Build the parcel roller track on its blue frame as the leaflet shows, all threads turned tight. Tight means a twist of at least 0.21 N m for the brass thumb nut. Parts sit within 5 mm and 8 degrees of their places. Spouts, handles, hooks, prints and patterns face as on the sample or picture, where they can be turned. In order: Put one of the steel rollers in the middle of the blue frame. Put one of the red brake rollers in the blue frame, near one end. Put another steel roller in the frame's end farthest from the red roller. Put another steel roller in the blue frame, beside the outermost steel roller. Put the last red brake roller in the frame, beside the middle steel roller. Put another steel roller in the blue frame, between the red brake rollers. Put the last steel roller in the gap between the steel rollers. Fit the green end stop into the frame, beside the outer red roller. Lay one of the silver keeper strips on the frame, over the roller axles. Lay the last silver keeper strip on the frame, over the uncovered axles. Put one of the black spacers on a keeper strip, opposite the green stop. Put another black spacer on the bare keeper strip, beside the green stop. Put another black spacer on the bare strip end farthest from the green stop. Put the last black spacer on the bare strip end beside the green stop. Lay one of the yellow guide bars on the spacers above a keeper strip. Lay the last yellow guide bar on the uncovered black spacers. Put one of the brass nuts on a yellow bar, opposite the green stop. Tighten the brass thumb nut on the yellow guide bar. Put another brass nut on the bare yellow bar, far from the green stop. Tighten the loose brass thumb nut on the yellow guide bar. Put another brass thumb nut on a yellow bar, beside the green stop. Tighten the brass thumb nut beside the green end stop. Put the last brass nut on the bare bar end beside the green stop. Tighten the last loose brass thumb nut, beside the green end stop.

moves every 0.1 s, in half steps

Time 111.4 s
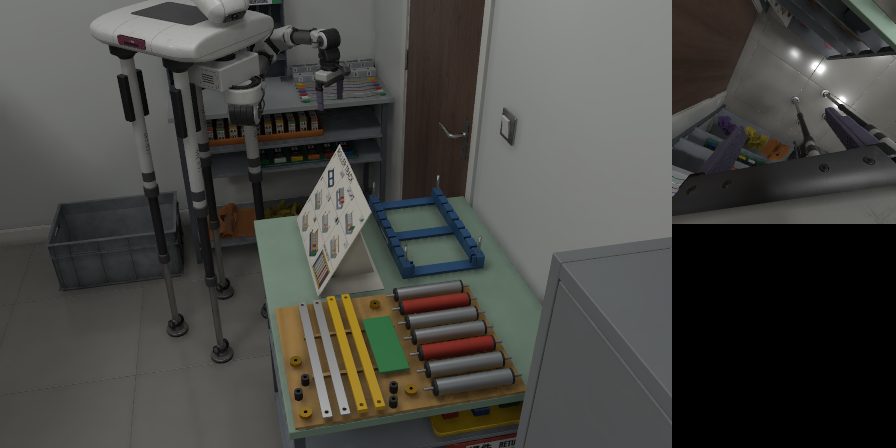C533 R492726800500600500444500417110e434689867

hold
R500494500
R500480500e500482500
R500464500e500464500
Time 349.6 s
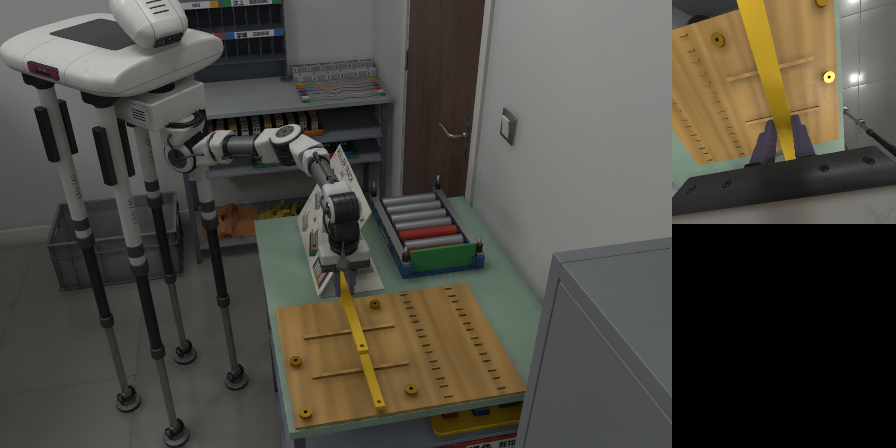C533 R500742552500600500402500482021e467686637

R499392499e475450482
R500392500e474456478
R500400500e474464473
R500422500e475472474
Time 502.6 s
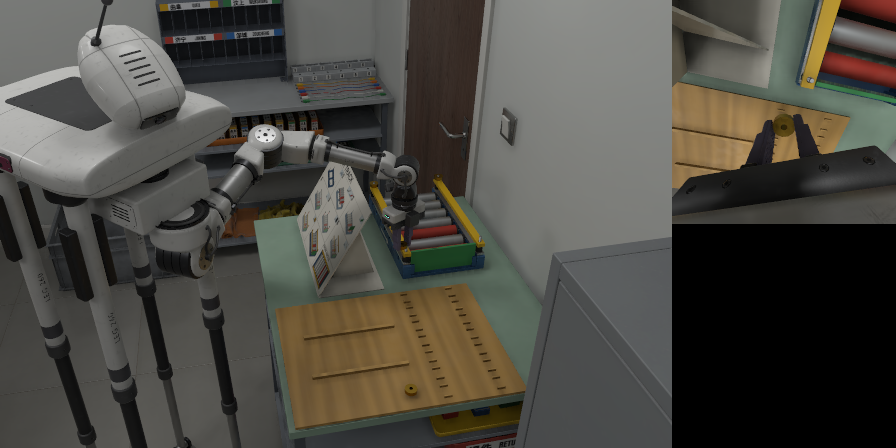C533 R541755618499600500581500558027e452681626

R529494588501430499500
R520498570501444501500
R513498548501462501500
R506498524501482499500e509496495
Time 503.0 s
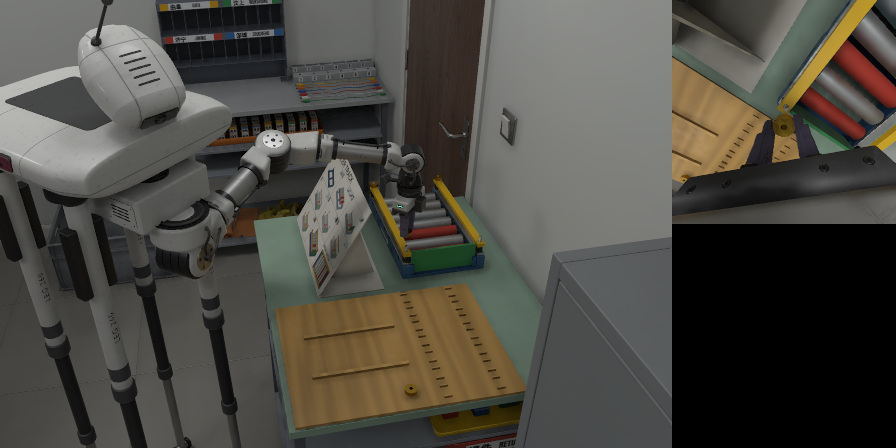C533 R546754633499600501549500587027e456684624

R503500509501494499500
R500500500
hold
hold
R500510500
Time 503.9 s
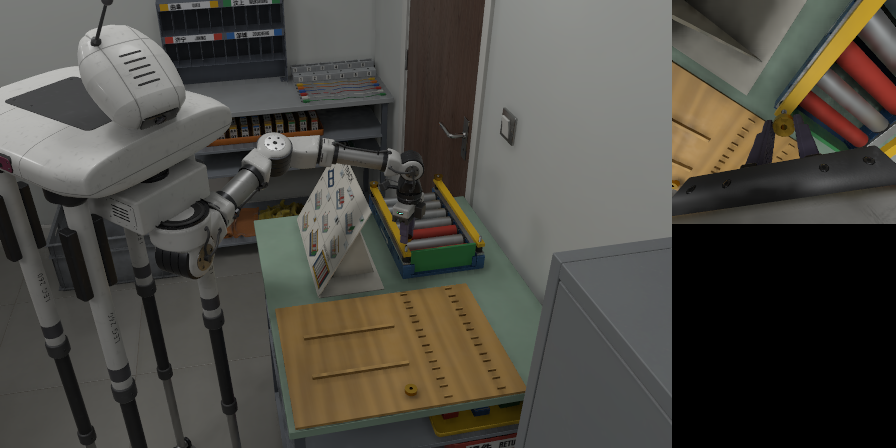C533 R546761633499600501549499587027e457687625

R500524500
R500514500
R501508501
R501504501
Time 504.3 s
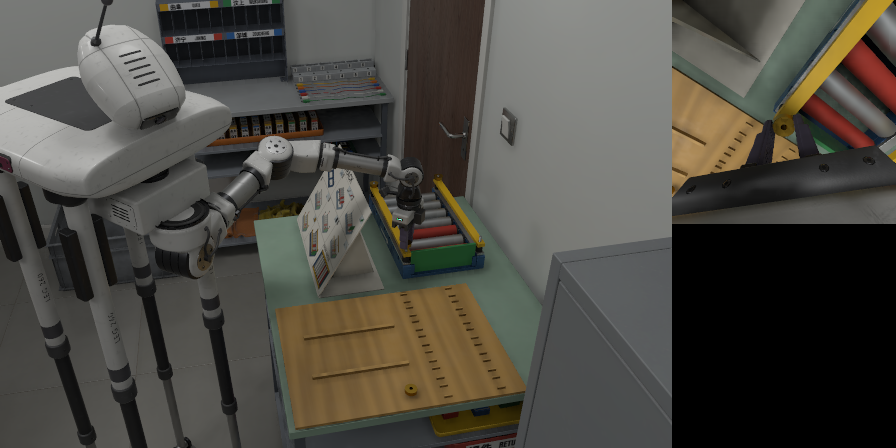C533 R546765633499600501549499587027e457689625

hold
hold
R500502500
R500504500
R500508500
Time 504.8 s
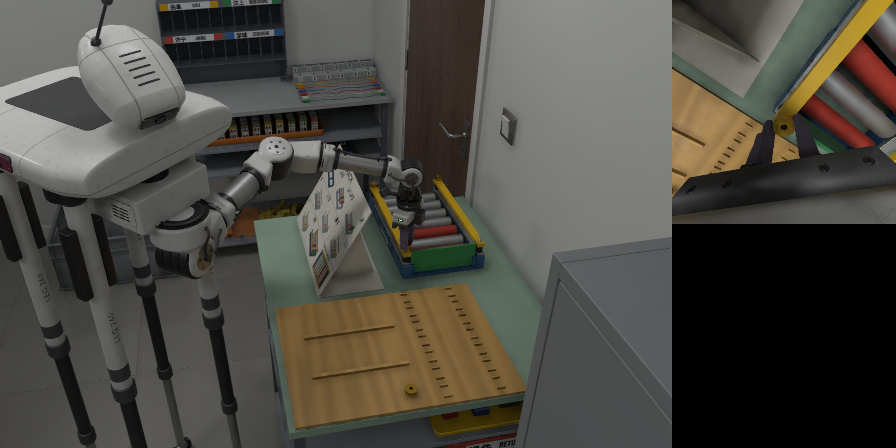C533 R546765634499600501549499587027e457690625

R500510500
R500508500
R499506499500506500500
R500504500500544500500e500500500
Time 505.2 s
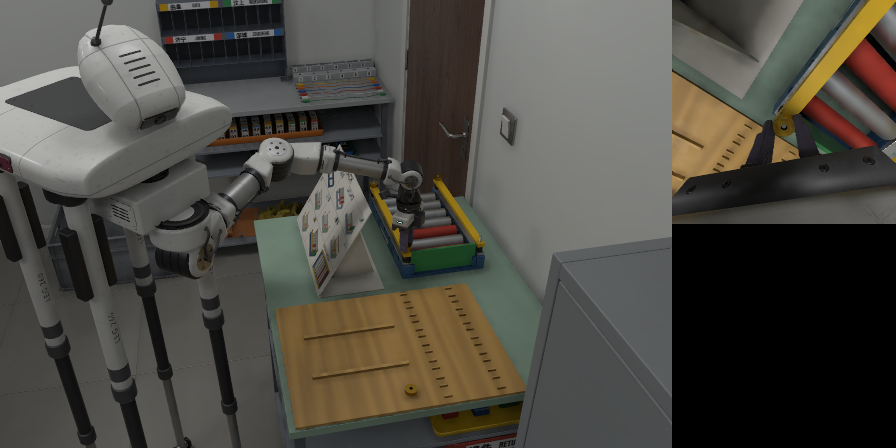C533 R546767634499600501550499587027e457690625

R501502499500584500500
R500502500500606500500
R500502500500610500500e497514506
R500502500500610500500
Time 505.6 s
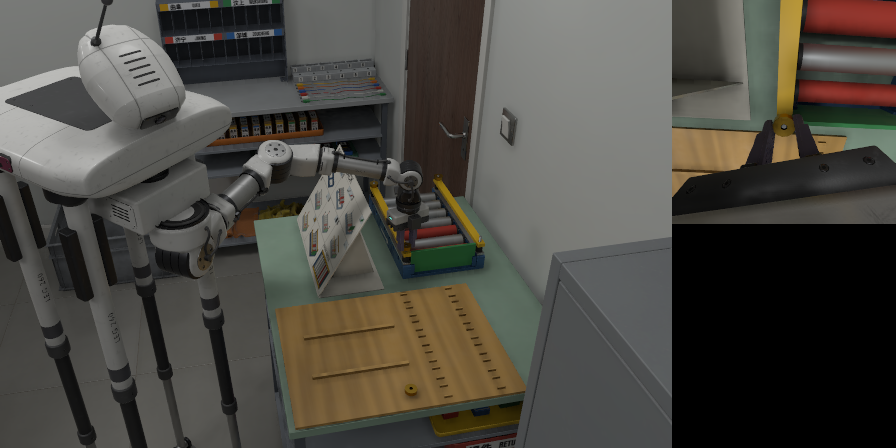C533 R546767634500600501593500537027e456692626

R500502500500610500500e496512504
R501502499500610500500
R501502499500610500500e500512503
R501502499500610500500
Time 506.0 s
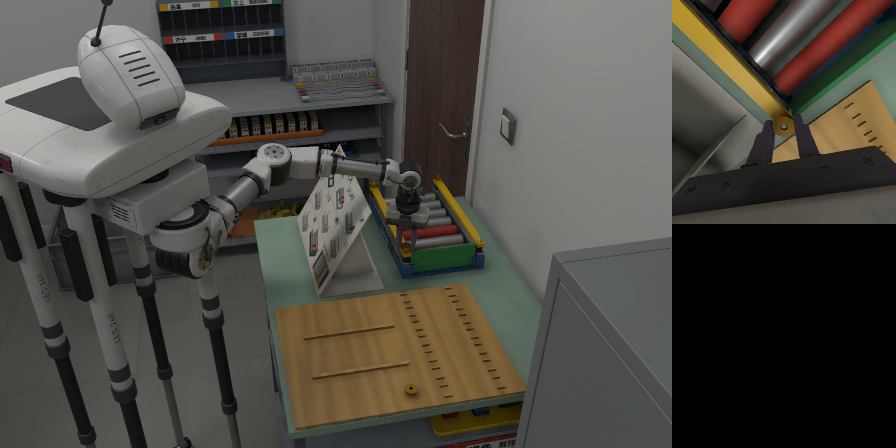C533 R546767634500600501592500460027e456695627

R500502500500610500500e497508503
R501502499500610500500
R501502499500610500500e501510501
R501502499500610500500
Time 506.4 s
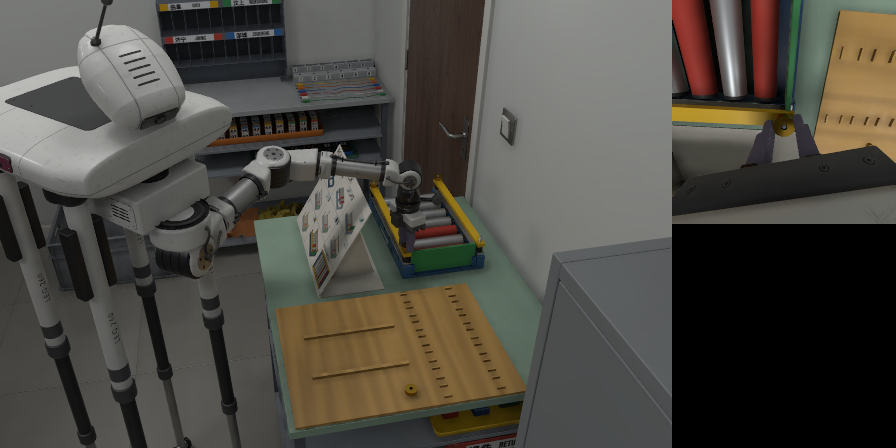C533 R546767633500600501546501411027e455697628

R501502499500612500500e503506500
R500502500500612500500
R500502500500610500500
R500502500500610500500e503506500
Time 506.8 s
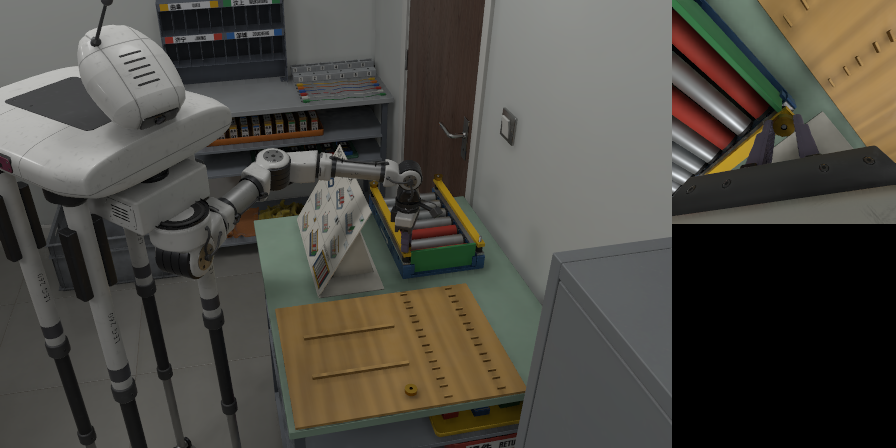C533 R546767633500600500460500408027e455699628

R500502500500610500500
R500502500501610501500
R500502500500610500500e503506500
R500502500500610500500
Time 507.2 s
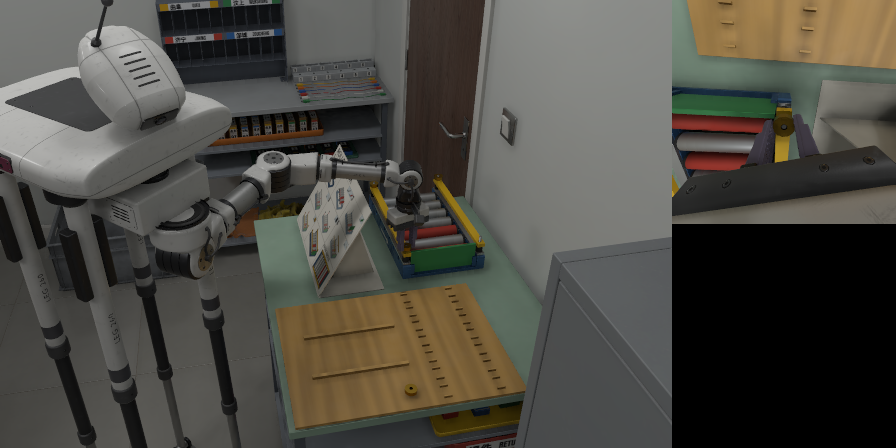C533 R546767633499600500407500463027e455700628

R500502500500610500500
R500502500500610500500e499508501
R500502500500610500500
R500502500500610500500e500500500
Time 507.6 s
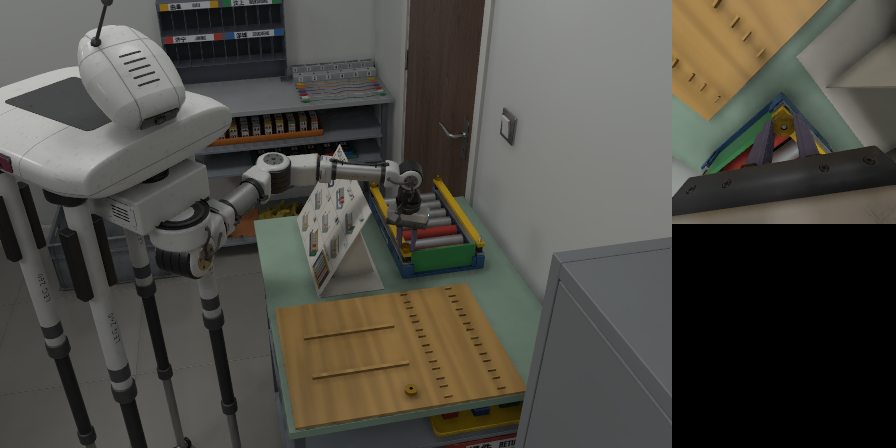C533 R546767633499600500408499540027e456702628

R500502500500610500500
R500502500500612500500e503502500
R500502500500604500500
R500502500500566500500
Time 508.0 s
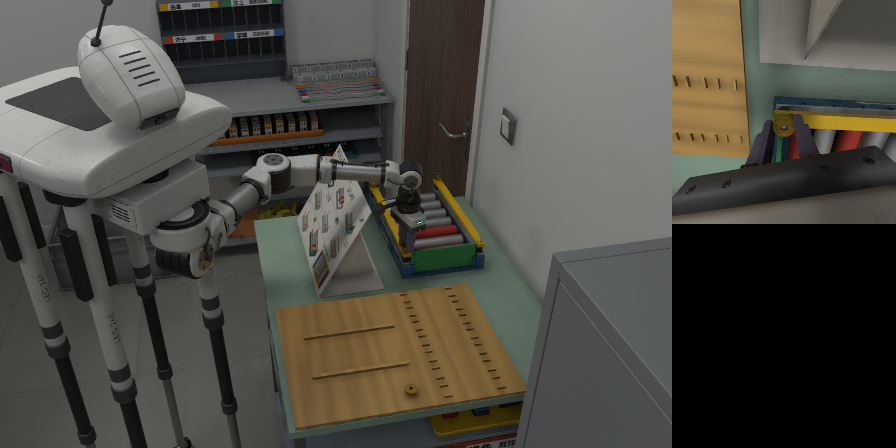C533 R546767633499600501462499592027e455702628

R500502500500526500500
hold
hold
R500502500500500500513
hold
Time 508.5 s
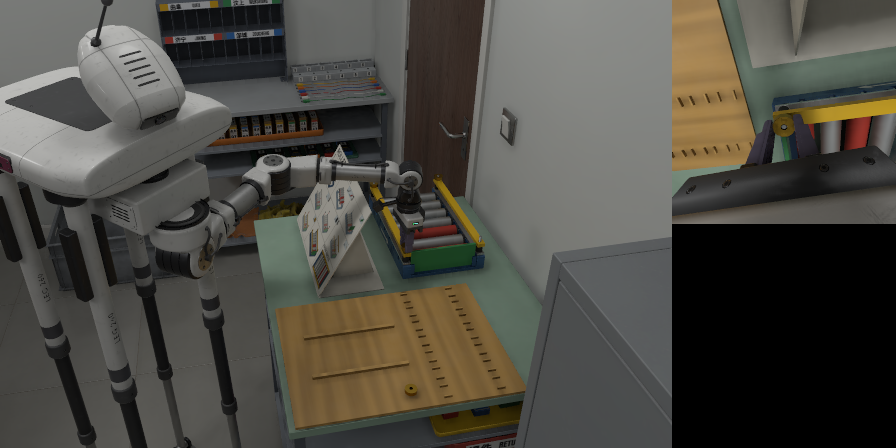C533 R546767633499600501473499596027e455703628

hold
hold
hold
hold
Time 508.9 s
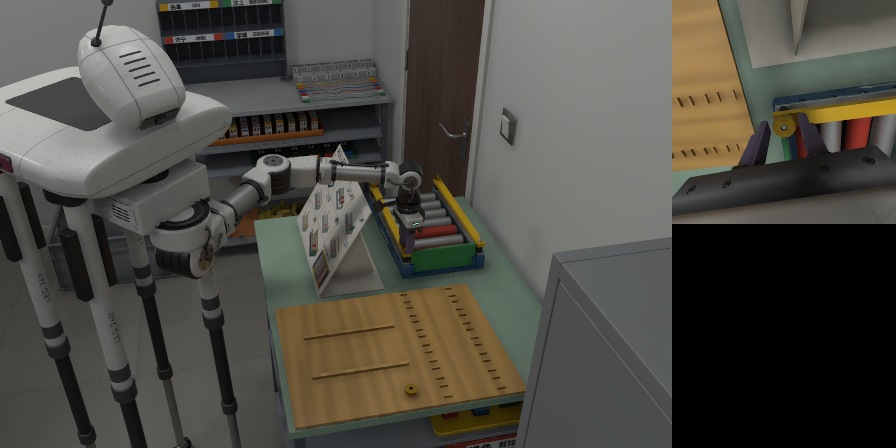C533 R546768633499600501473499596040e455703628

R500500500500492500500
R500500500500456500500e500496500
R500500500500418500500
R500498500500396500500e504492499
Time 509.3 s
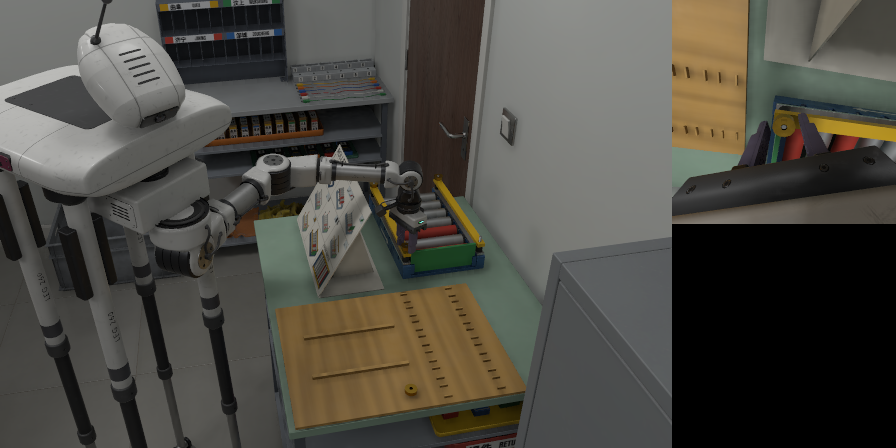C533 R546768633499600501439499579040e455703628

R501500499500390500500
R501498499501390499500e497490500
R500500500501390499500
R499500501500390500500e504492499
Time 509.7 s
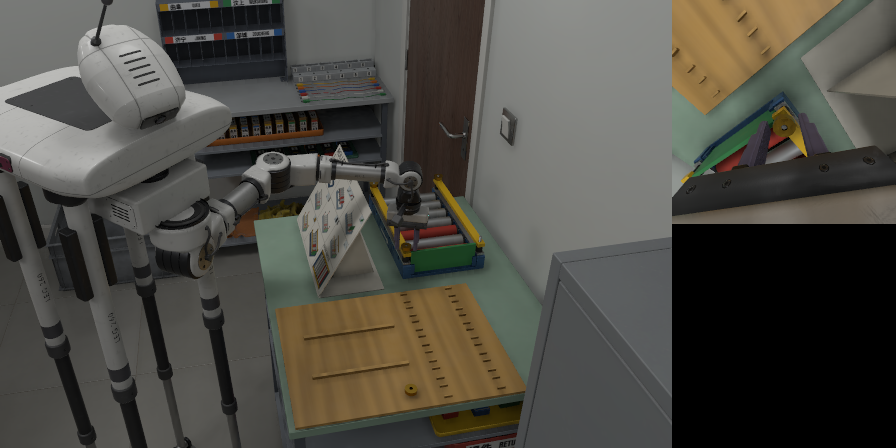C533 R546768633500600501402499522040e455701628

R500500500500390500500
R501498499500390500500e501492499
R501500499500390500500
R500500500500390500500e501494499
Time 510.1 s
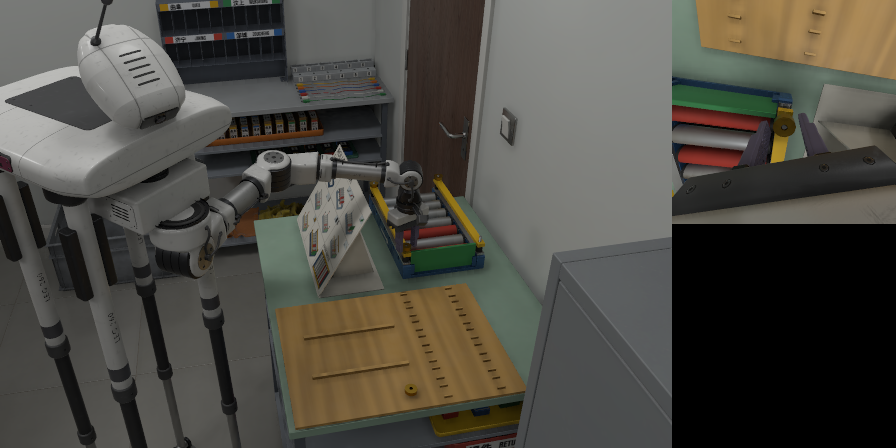C533 R546768633499600501421500439040e456700628

R500502500500390500500
R500500500500390500500e501492499
R501500501500388500500
R501500501500390500500e503490497
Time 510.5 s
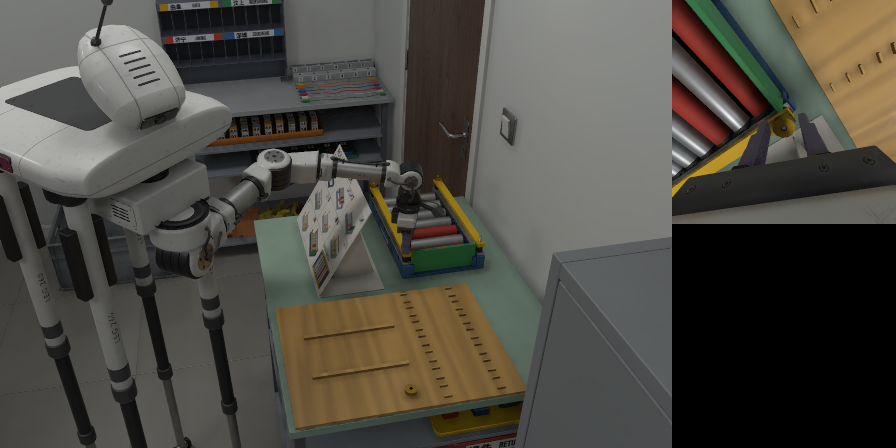C533 R546768633499600501488501401040e456699628

R500500500500390500500
R500498500500390500500e500484497
R499500501500390500500
R499500501500390500500
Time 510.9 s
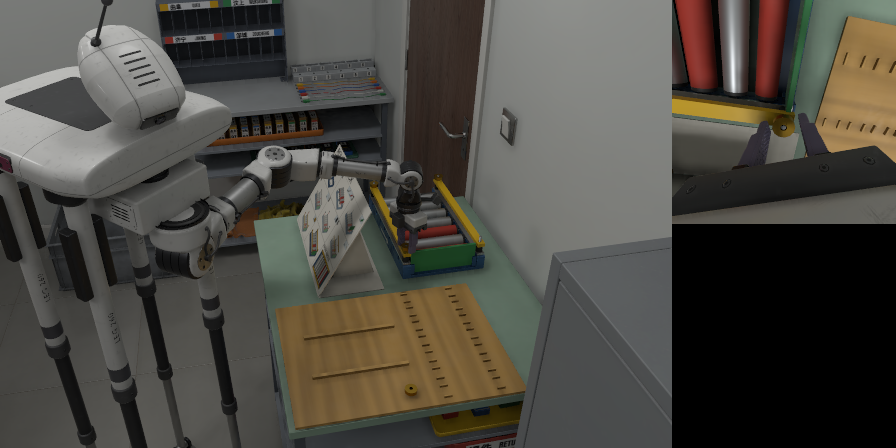C533 R546768633499600501562501421040e456697627

R500500500500390500500e503488497
R500500500500390500500
R500500500500390500500
R500502500500390500500e500490497
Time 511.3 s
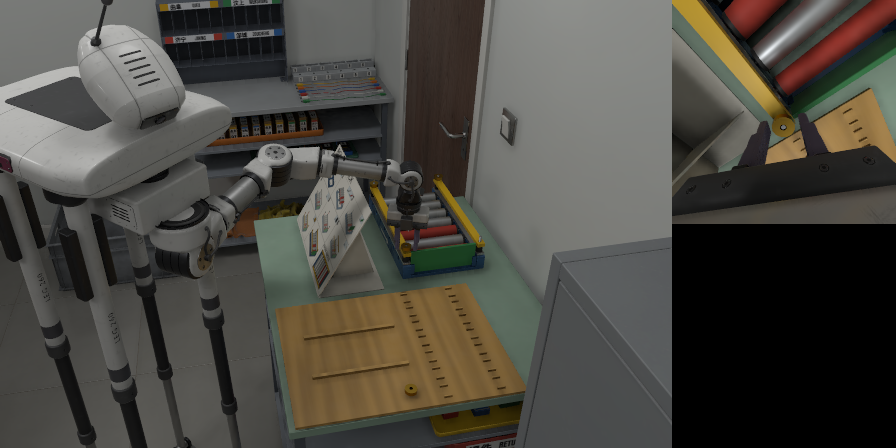C533 R546768633499600500599501488040e456695627

R500500500500390500500
R500498500500390500500
R500500500500390500500e502486496
R499500501500390500500
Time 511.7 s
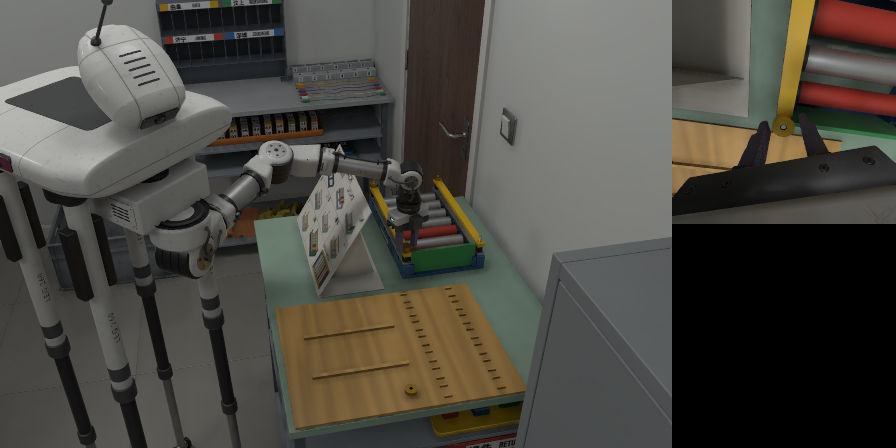C533 R546768634499600501579500562040e457693626

R500500500500396500500
R500500500500432500500
hold
hold
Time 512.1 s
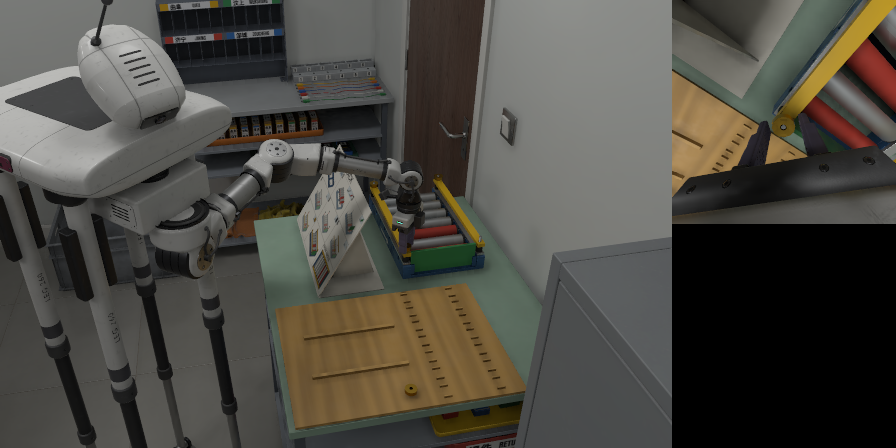C533 R546768634499600500548500587040e457691626

R500500500501500499477
hold
hold
hold
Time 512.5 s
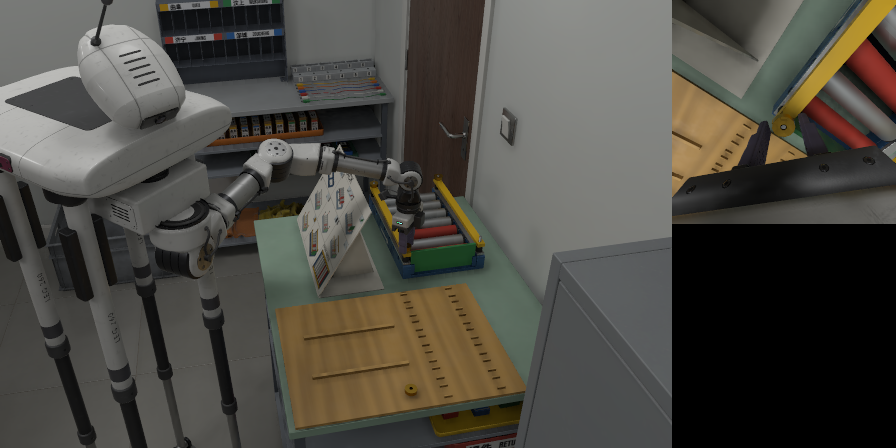C533 R546768634500600501548499588040e457691626

hold
hold
R500500500500508500490
R500500500500544500490e500500500
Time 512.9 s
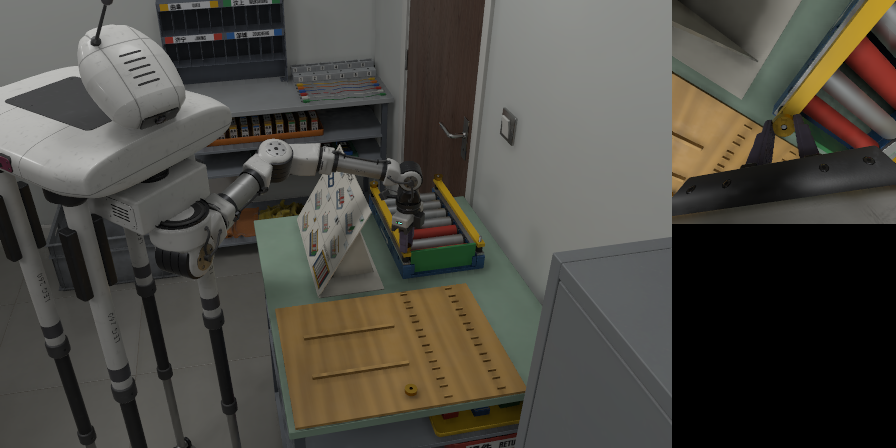C533 R546768634500600501553499585027e457691626

R500500500500584500490
R500500500500606500500e500510503
R501500501500610500500
R501500501500612500500e501510501
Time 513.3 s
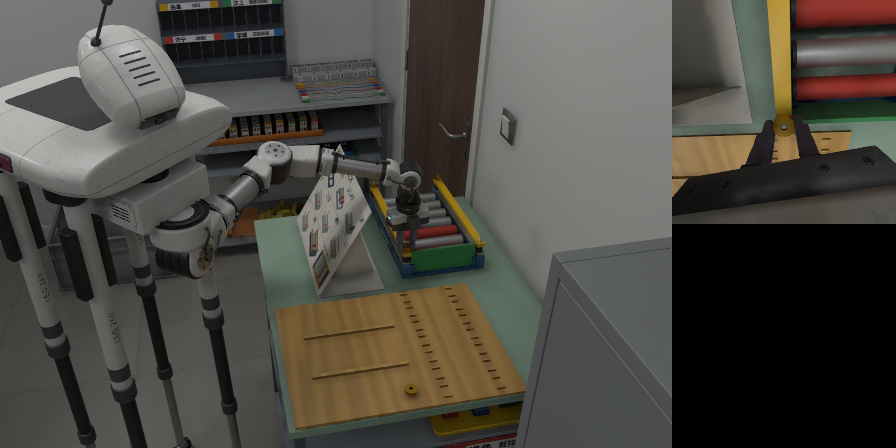C533 R546768633500600501596500527027e456693626

R501500501500612500500
R501500501500610500500
R501500501500610500500e501508501
R501500501500612500500
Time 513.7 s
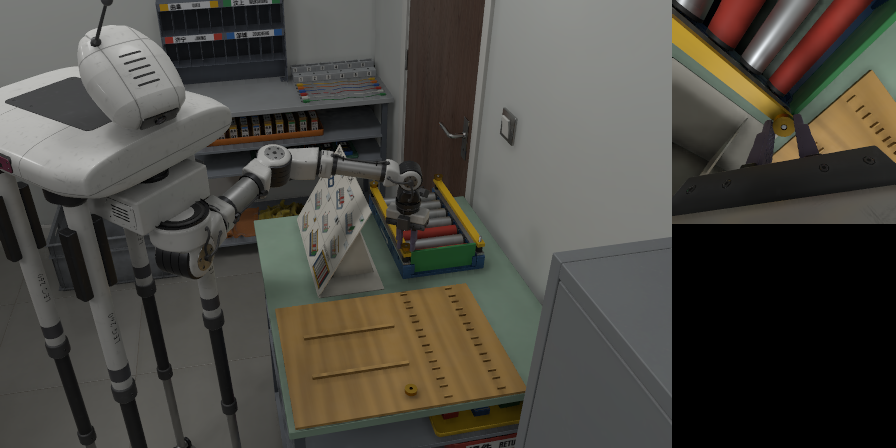C533 R546768633500600500587500451027e456696627

R503500500500612500500
R503500500500610500500e503510500
R503500500500610500500
R503500500500612500500e500508500
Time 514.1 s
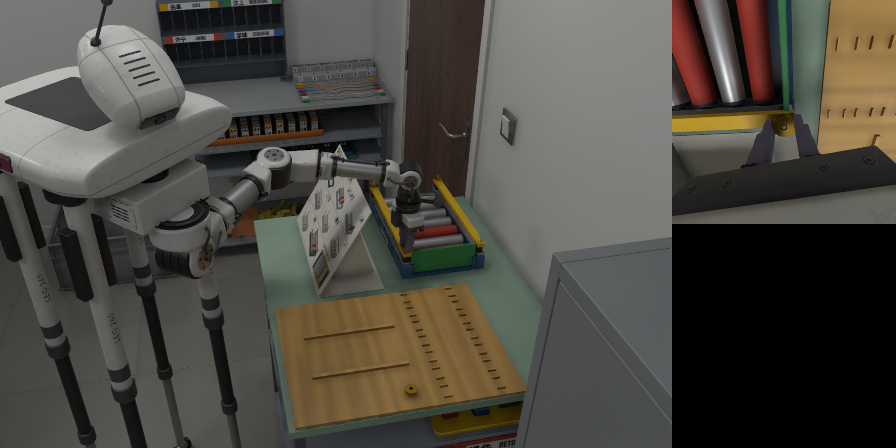C533 R546768633499600500526500403027e456698627

R503500500500612500500
R501500499500610500500e500504500
R501500499500610500500
R501500499500612500500e500504500
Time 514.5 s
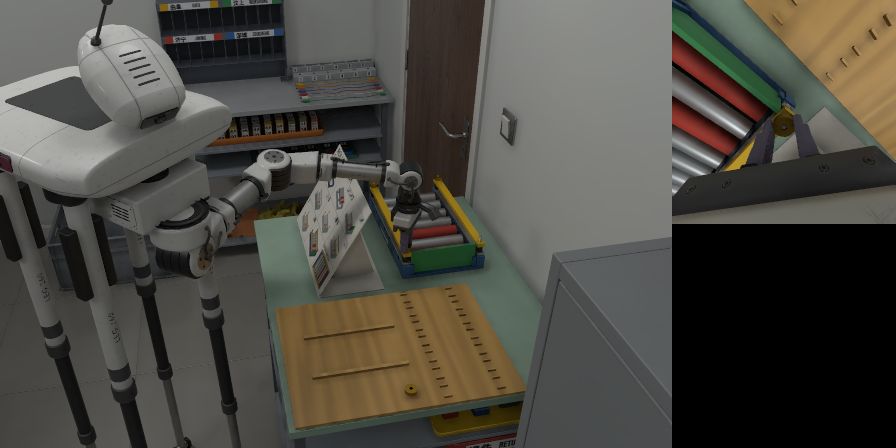C533 R546768633499600500450500413027e456699628

R501500499500612500500
R501500499500612500500e497502500
R501500499500610500500
R501500499500610500500
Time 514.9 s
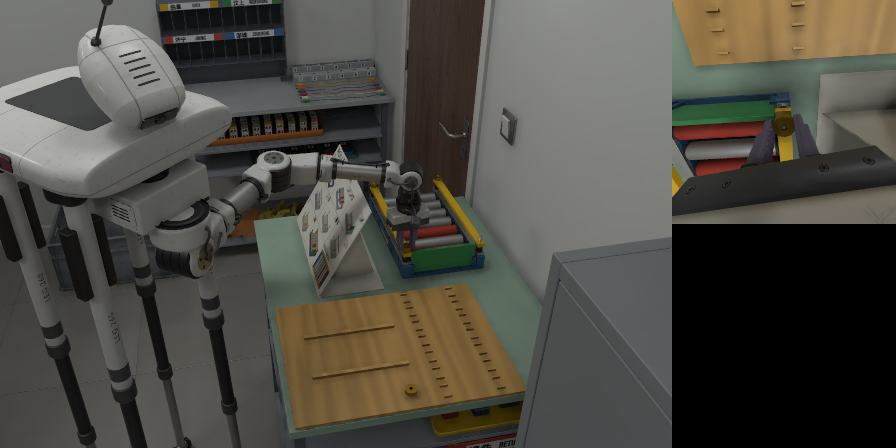C533 R546768633499600501403499475027e456700628

R501500499499612499500e501506501
R500500500500612500500
R500500500500612500500
R500500500500610500500e499504501
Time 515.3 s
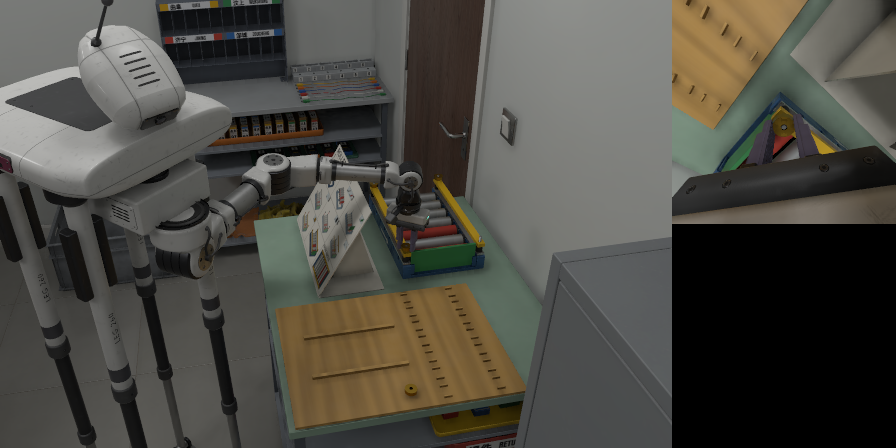C533 R546768633499600501414499551027e455702628

R500500500500610500500
R500500500499610501500e501500499
R500500500499604501500
R500500500500568500500
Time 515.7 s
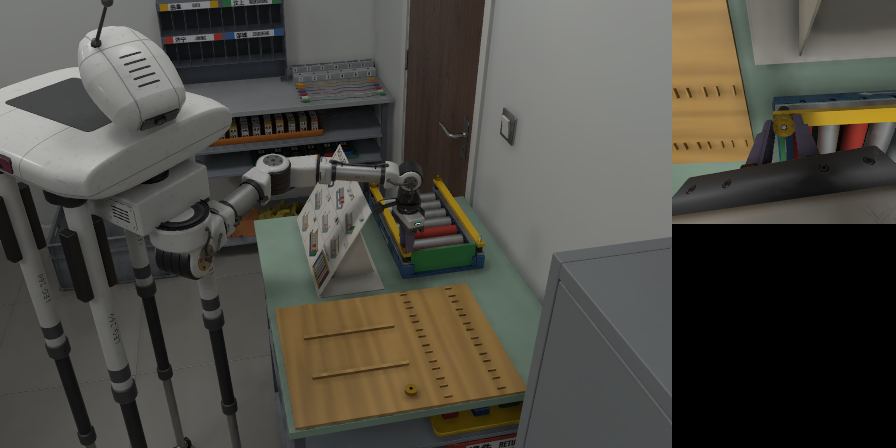C533 R546768633500600501471499596027e455703628

R500500500500528500500
hold
hold
R500500500500500500513
hold
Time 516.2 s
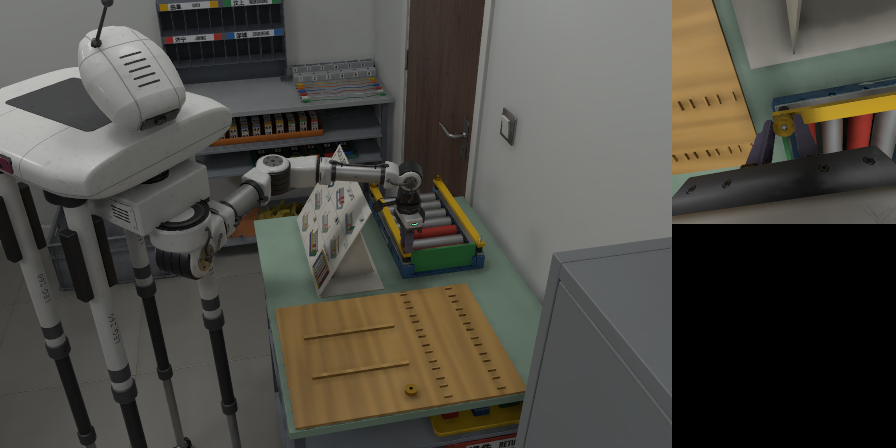C533 R546768633500600501477499597027e455703628

hold
hold
R500500500500492500500
R500500500500456500500e497494500
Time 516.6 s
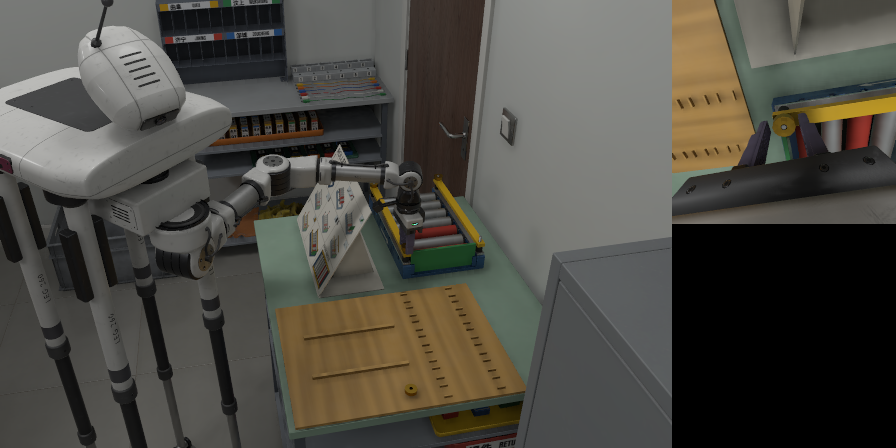C533 R546768633500600501472499596040e455703628

R500500500500416500500
R500500500500394500500e501494499
R499502499500390500500
R500500500500390500500e501490499
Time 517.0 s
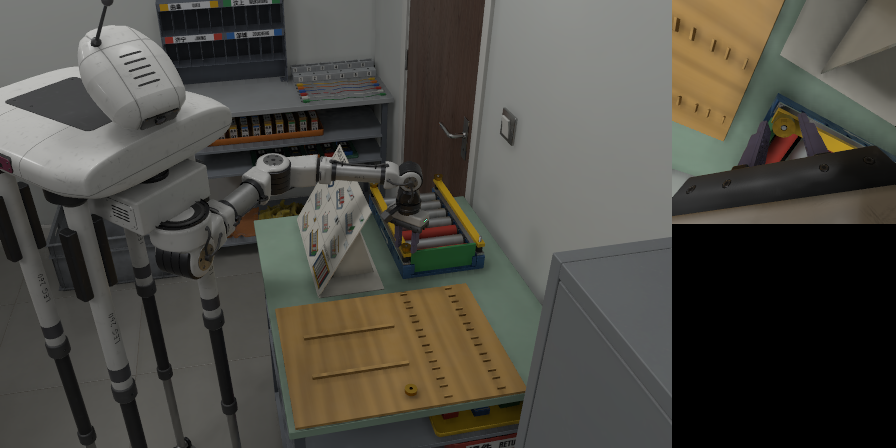C533 R546768633499600501415499552040e455702628

R500498500500390500500
R500498500500390500500
R501500499500390500500e501496499
R501500499500390500500
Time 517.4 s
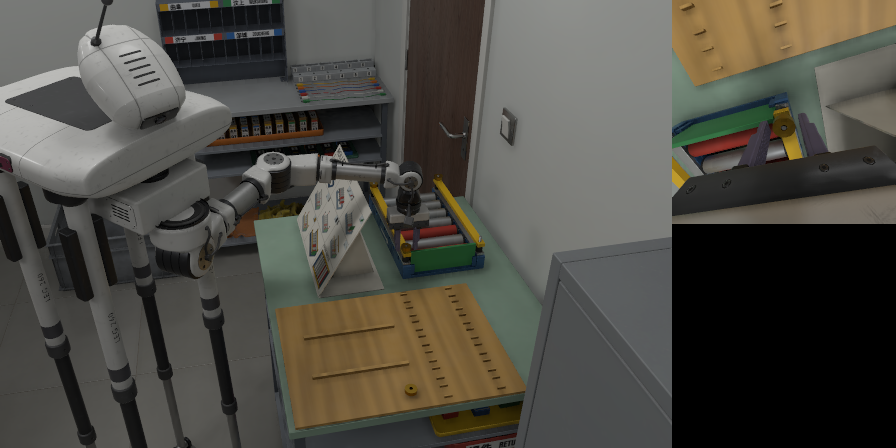C533 R546768633499600501403500477040e455701628

R501500501500390500500e503488497
R500502500500390500500
R500500500500390500500
R500500500500390500500e501492499
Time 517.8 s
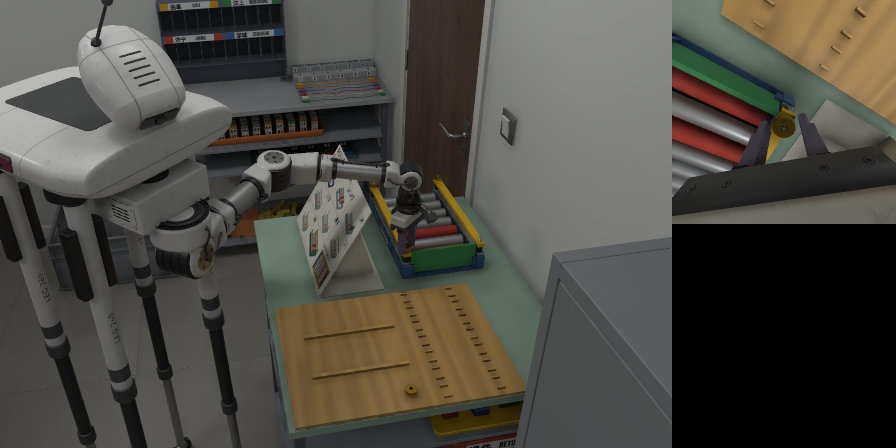C533 R546768633499600500448500415040e456700628

R499500501500390500500
R500498500500390500500
R500500500500390500500e501492499
R501500501500390500500
